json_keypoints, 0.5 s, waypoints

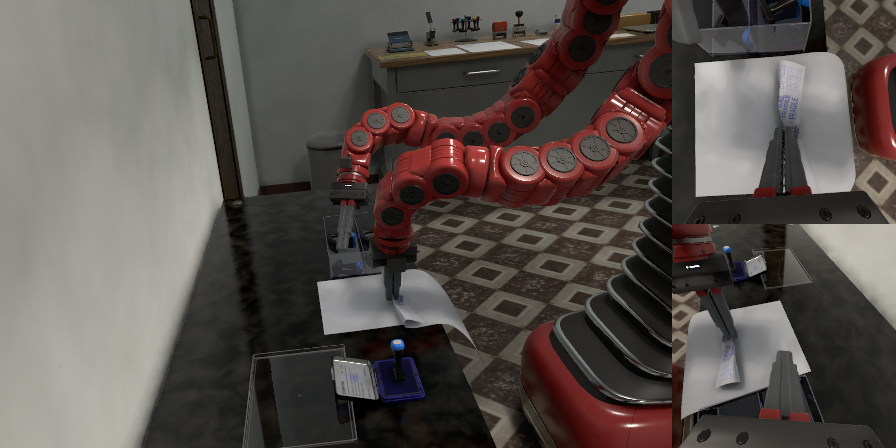R 681 -47 567, 25 66 -71, 93 -36 0, 0. L 597 61 501, 1 -34 -94, -100 -4 0, 2. Camera 726 1095 1075, -3 -93 -37, -99 7 -9
{"right": {"points": [650.2, -126.0, 652.4, 671.3, -43.7, 567.1, 690.0, -50.9, 567.1]}, "left": {"points": [595.2, 101.4, 614.3, 585.7, 60.2, 501.4, 607.3, 61.2, 501.3]}}

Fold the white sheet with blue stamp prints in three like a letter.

{"right": {"points": [651.0, -74.4, 637.3, 662.9, 2.2, 545.2, 682.1, -3.4, 545.2]}, "left": {"points": [596.5, 102.0, 606.4, 567.5, 60.3, 493.4, 629.1, 62.9, 493.4]}}
